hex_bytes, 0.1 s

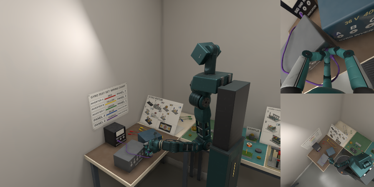R 11 803 1083, -54 70 47, 71 68 -19, 0, tips 0 0 143, 10 6 150, -10 6 149. Base. Camera 867, -1 31 95, 100 4 0

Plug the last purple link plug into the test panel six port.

7F97FB8087F48297D4D7E8007F480A7F4800800800800800800800800
